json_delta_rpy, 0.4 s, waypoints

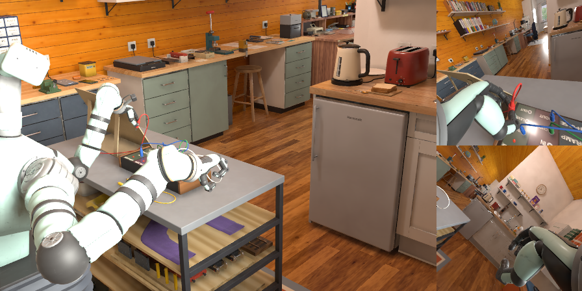R 389 -461 251, 50 0 -87, 87 0 50, 12, tips 14 22 90, 14 56 91, 6 37 62. L 632 250 185, 35 -26 -90, -62 -79 -1, 2, tips 14 -28 90, 17 -48 91, 5 -38 52. Base. Camera -338 -1235 748, 64 68 -35, 72 -69 -4

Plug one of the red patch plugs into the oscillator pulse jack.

{"right": {"position": {"x": 0.2, "y": 0.2, "z": -0.1}, "rotation": {"roll": -0.1, "pitch": 0.0, "yaw": 0.0}, "grip": 0.16, "thumb": {"thumb_x": -0.1, "thumb_y": -0.1, "thumb_z": 0.0}, "index": {"index_x": -0.4, "index_y": -0.1, "index_z": -0.1}, "middle": {"middle_x": -0.8, "middle_y": -0.5, "middle_z": -0.8}}, "left": {"position": {"x": 60.4, "y": -95.0, "z": -14.8}, "rotation": {"roll": -9.3, "pitch": -11.0, "yaw": 11.2}, "grip": 0.00, "thumb": {"thumb_x": 3.0, "thumb_y": -16.0, "thumb_z": -9.0}, "index": {"index_x": 2.0, "index_y": 14.0, "index_z": -9.0}, "middle": {"middle_x": 0.0, "middle_y": 0.0, "middle_z": -0.1}}, "base": {"forward": 0.0, "left": 0.1, "turn_left": 0.0}}
